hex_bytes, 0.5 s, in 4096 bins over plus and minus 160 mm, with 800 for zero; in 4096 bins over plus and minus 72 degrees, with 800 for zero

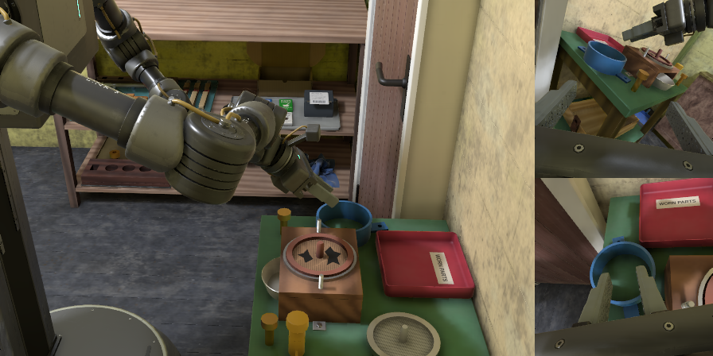R 119 690 1059, 72 68 14, 19 0 -98, 31. L -30 732 1224, 63 9 -77, -74 -22 -64, 110. Camera 793, 0 52 85, 100 0 0

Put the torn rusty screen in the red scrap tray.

77FC6C53787980878FB848008007FF800800800000
